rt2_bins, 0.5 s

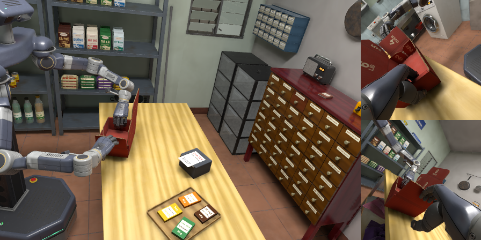R 538 -203 928, 12 62 -78, 14 77 63, 64, tips 15 7 125, 21 86 125, 4 86 125, -13 88 122, -28 89 109. L 513 121 853, 0 -2 -100, 2 100 -2, 5, tips 15 -36 124, 21 -57 125, 4 -56 124, -13 -55 122, -27 -55 109. Base. Camera 809 -1178 1727, 3 86 -51, 99 5 15

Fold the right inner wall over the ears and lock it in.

0 127 141 132 130 128 138 84 128 128 128 128 128 128 128 128 128 128 128 128 128 128 128 128 128 128 128 128 128 255 127 129 129 128 127 129 128 128 128 128 128 128 128 128 128 128 128 128
